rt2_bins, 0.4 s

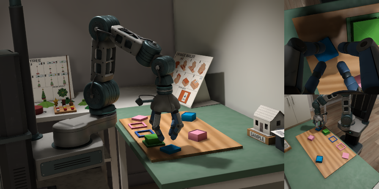R 369 -196 72, 0 0 -100, 92 40 0, 41, tips 0 -30 157, 30 0 157, 0 30 157, -30 0 157. Base. Camera -341 -1416 535, 44 87 -21, 89 -46 -6

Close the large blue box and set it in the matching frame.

0 130 114 126 128 128 82 189 128 128 128 128 128 128 128 128 128 128 128 128 128 128 128
